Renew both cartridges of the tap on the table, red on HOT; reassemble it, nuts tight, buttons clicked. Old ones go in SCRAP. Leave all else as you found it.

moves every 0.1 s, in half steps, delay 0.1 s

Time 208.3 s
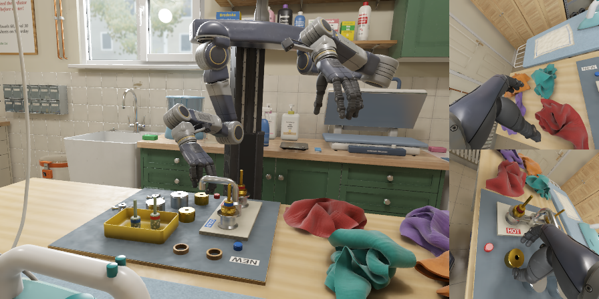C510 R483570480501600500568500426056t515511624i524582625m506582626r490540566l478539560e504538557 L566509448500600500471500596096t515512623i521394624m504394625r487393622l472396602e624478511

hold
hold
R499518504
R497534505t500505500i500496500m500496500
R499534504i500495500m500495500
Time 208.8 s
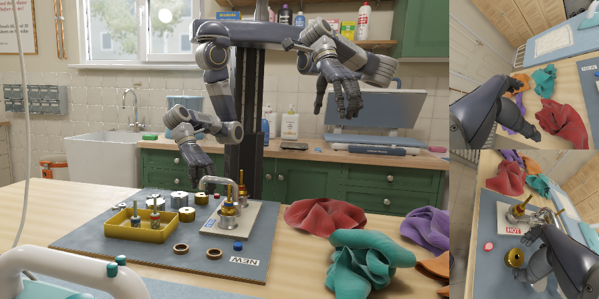C510 R483572480501600500568500426056t515511624i524582625m506582626r490540566l478539560e504538557 L566509448500600500471500596096t515512623i521394624m504394625r487393622l472396602e624478511

R501524504t500505500i500495500m500495500
R501514504t500504500i500495500m500495500
R501506502499500503500t500504500i500495500m500495500
Rt500504500i500495500m500495500
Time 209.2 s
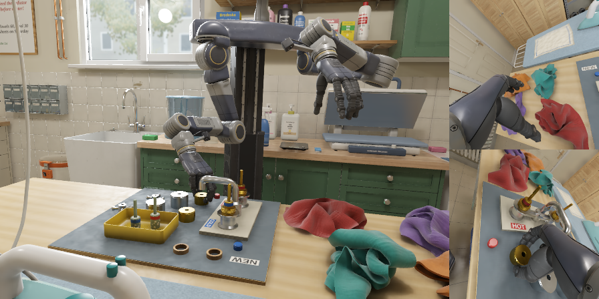C510 R483578480501600500568500426044t515517624i524576625m506576626r490540566l478539560e506537558 L566509448500600500471500596096t515512623i521394624m504394625r487393622l472396602e624478511

Rt500504500i500495500m500494500
Rt500502500i500499500m500498499
Rt501509499i499497499m500496498r500500498l501500499
R499496503t501516497i499494498m500494497r500500497l501500497
